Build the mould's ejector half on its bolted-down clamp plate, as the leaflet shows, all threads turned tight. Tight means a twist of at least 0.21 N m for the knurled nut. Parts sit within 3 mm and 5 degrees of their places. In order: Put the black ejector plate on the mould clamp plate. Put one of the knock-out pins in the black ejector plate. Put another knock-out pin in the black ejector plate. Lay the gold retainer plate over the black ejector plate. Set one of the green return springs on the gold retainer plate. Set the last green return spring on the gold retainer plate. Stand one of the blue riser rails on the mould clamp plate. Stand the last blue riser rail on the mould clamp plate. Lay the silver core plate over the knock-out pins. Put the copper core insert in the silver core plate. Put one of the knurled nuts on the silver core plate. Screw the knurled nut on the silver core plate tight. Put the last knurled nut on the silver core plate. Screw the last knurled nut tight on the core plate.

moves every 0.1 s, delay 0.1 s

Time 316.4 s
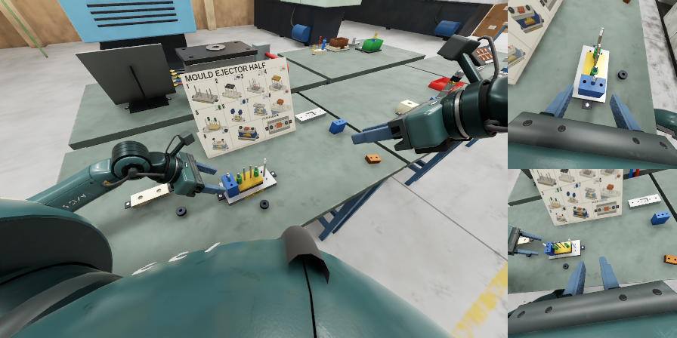C549 R557553322462571560584500554027e634539245 L473596324563571530543501410068e378569261 E513548

L469490479500512500500e495499462
L465489476500514500500e502512458
L462488474500515500500
L461488474500515499500
L464489476500514499500
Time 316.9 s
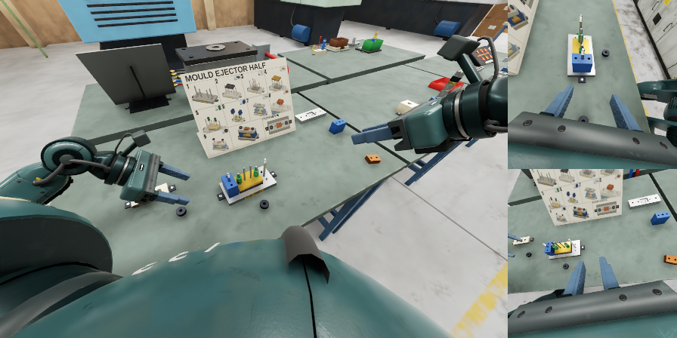C549 R557553322462571560584500554027e634539245 L455589311569571514519501402068e379573241 E513548

L472492481499511500500
L482495488499507500500
L492498494
hold
L500501500
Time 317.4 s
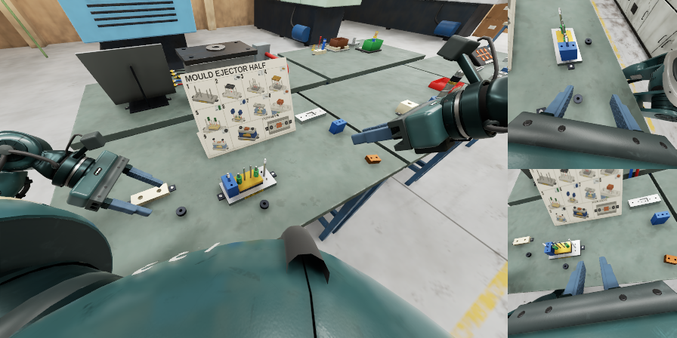C549 R557553322462571560584500554027e634539245 L444586303571570504505500400068e381575236 E513548

hold
B500499501
B501497504
B503493508
B506489513
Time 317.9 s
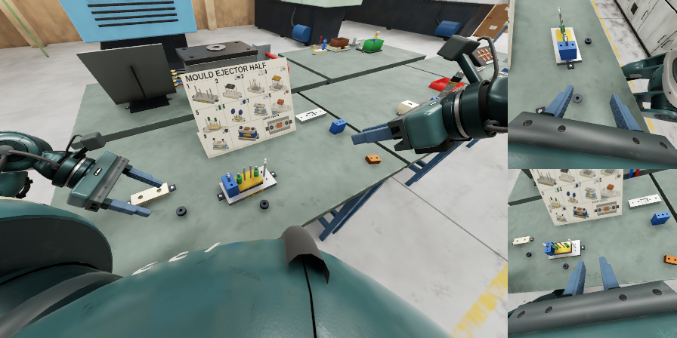C549 R557553322462571560584500554027e634539245 L444586304571570503505500400068e381575236 E513548

B507486517
B509483522
B510479526
B512476529
L501500500500501501500 B514474532
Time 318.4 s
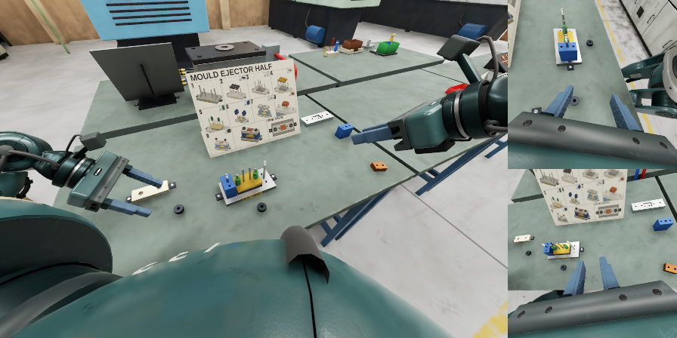C549 R557553322462571560584500554027e635539247 L444586304571570503505500400068e382575235 E513548

B515471536
L500500501500500500500 B516469538
B517467541
B518466543
L500500500 B519465545
